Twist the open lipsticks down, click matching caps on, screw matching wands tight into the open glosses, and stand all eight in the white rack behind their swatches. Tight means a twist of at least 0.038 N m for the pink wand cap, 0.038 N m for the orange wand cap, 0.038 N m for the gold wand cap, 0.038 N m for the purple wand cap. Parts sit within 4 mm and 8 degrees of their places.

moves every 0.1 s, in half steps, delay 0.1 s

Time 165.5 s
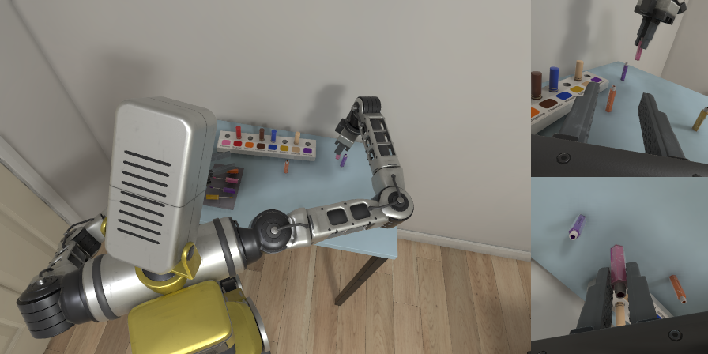C556 R567714423487599509450501414015e582671348 L483712410594500533533500406040e382718340

R359488482497458503500
R359488482497458503500
R358488480497460503500
R359488482497460505500
R361488482499460504500e460470568
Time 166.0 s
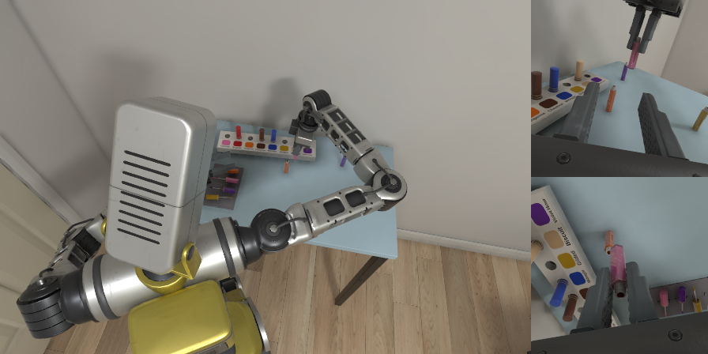C556 R530710419485599502485500401015e578667359 L483712410594500533533500406040e382718340

R363488481499462504500
R364488478499462504500
R373494475497464505500
R390498474500466506500
R414500476500474506500e453480543
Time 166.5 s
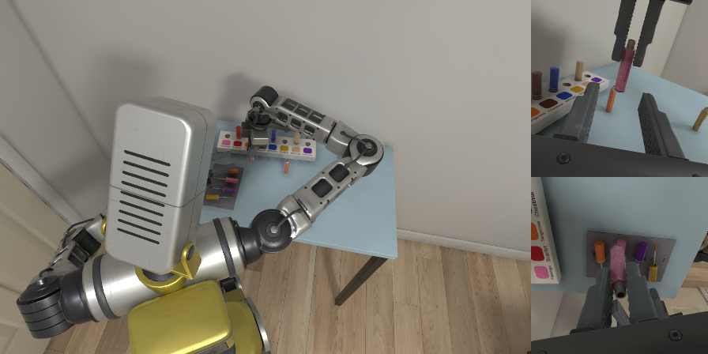C556 R494707414482598495520499402015e565659378 L483712410594500533533500406040e382718340

R439502483499484504500
R465502489
R485502494
hold
hold
